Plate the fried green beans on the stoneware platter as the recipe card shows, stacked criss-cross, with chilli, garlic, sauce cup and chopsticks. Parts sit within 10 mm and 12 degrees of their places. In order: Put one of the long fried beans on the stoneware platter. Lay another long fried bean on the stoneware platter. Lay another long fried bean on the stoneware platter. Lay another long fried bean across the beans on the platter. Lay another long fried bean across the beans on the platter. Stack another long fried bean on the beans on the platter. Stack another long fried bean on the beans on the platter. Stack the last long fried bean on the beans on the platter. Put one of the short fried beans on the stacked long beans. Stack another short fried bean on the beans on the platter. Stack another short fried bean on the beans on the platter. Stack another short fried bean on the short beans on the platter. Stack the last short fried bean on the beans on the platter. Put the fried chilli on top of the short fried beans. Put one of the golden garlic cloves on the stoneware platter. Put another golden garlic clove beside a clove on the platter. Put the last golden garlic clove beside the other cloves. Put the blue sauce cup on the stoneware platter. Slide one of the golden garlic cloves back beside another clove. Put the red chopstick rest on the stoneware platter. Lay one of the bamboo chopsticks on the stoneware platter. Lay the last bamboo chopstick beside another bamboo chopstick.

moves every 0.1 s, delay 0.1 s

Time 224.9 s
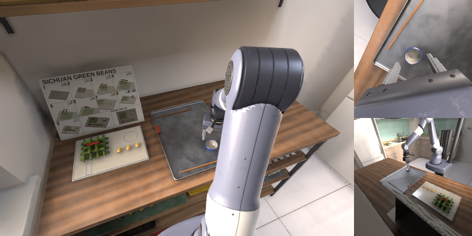C544 R542652372500600500404500527074e533536312

R500520499
R500513499
R500508500
hold
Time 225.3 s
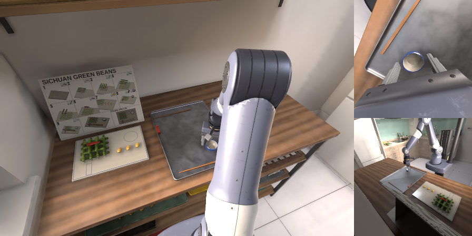C544 R542661372500600500404500527074e534539317

hold
R501499499500500500494
R501500499
R500500500500500500494
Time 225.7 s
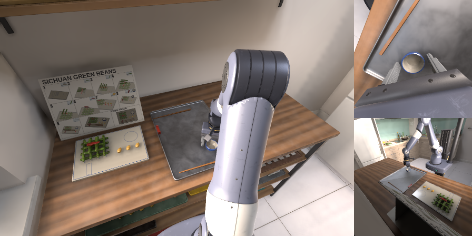C544 R542662372500600500404500527070e534540318

hold
R500499500500500500494
hold
R500500499500500500494
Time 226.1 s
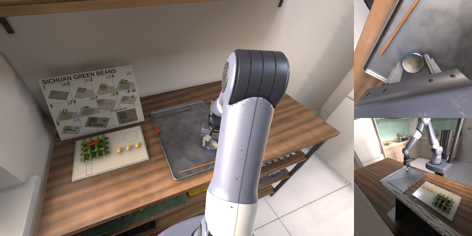C544 R542662372500600500404500527058e534540318

R500500499
hold
hold
R500488499500500500494
R498477500
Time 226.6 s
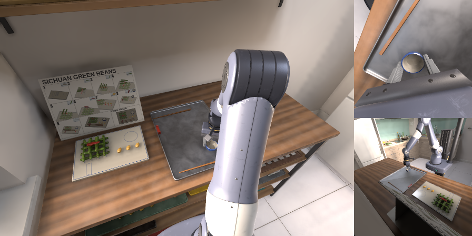C544 R542662372500600500404500527056e534540318

R488473502
R474476504500499500500
R461483506
R454490507500499500500
